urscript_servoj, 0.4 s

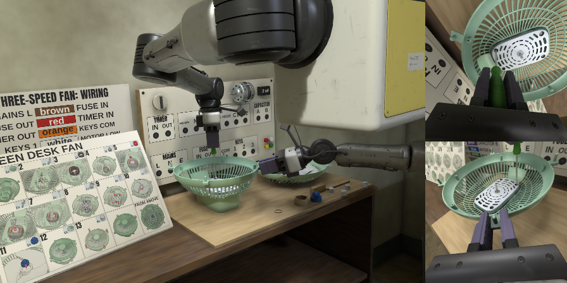R joints -11 37 -24 123 -143 20 -10, 405 -156 133, 74 62 -26, 65 -76 0, 16. L joints 86 -5 -107 60 96 -74 -62, 571 -96 195, 0 0 -100, -80 60 0, 22. Torso joints 431. Base. Camera -314 591 431, 77 -60 -20, -62 -78 -6
servoj([-0.1984, 0.6400, -0.4170, 2.1449, -2.4984, 0.3481, -0.1737]) # right
rq_move(212) # right
servoj([1.5097, -0.0821, -1.8704, 1.0520, 1.6695, -1.2845, -1.0868]) # left
rq_move(195) # left
set_torso([0.431])
set_base([0.000, 0.000, 0.0000])

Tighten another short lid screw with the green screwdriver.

servoj([-0.1985, 0.6416, -0.4177, 2.1468, -2.4973, 0.3490, -0.1737]) # right
rq_move(231) # right
servoj([1.4918, -0.0743, -1.8385, 1.0572, 1.6338, -1.3040, -2.0717]) # left
rq_move(217) # left
set_base([0.000, 0.000, -0.0001])
